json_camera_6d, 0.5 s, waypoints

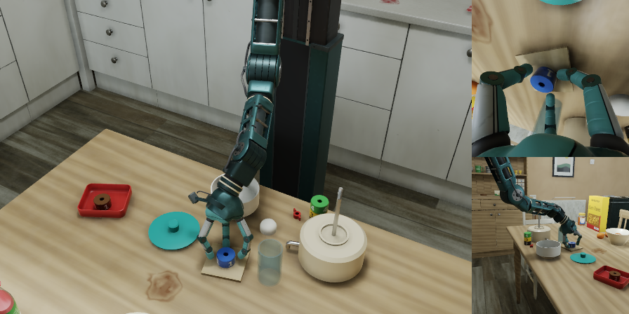R -25 228 1275, 2 94 34, 86 -19 47, 54, tips 0 -42 153, 19 11 152, -37 21 152. Camera 1009, -1 -78 -63
{"arm": {"position": [-0.025, 0.228, 1.275], "rotation": [-0.504, -0.288, 0.814, 0.864, -0.187, 0.468], "gripper": 0.054, "thumb": [0.000, -0.042, 0.153], "index": [0.019, 0.011, 0.152], "middle": [-0.037, 0.021, 0.152]}}

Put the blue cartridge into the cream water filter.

{"arm": {"position": [-0.024, 0.228, 1.275], "rotation": [-0.504, -0.288, 0.814, 0.863, -0.186, 0.469], "gripper": 0.036, "thumb": [0.000, -0.029, 0.153], "index": [0.017, 0.010, 0.152], "middle": [-0.027, 0.015, 0.152]}}
